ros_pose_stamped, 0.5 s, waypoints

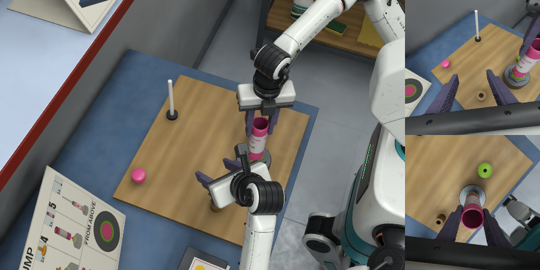R 409 -61 200, 0 0 -100, -88 -47 0, 44. L 470 109 227, 54 -45 -71, -64 -77 0, 64. Base. Camera 302 650 1239, 19 -52 -84, -93 -36 1
right_pose: {position: {x: 0.4090, y: -0.0609, z: 0.2002}, orientation: {x: 0.857, y: -0.516, z: -0.001, w: 0.001}}
right_gripper: {position: 0.0442}
left_pose: {position: {x: 0.4704, y: 0.1090, z: 0.2269}, orientation: {x: 0.868, y: -0.316, z: 0.359, w: 0.131}}
left_gripper: {position: 0.0638}
base: {forward: 0.0000, left: 0.0000, turn_left: 0.000}

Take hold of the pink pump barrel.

right_pose: {position: {x: 0.4088, y: -0.0603, z: 0.2003}, orientation: {x: 0.607, y: -0.794, z: -0.002, w: 0.001}}
right_gripper: {position: 0.0552}
left_pose: {position: {x: 0.4706, y: 0.1090, z: 0.2270}, orientation: {x: 0.868, y: -0.316, z: 0.359, w: 0.131}}
base: {forward: -0.0001, left: 0.0000, turn_left: 0.000}
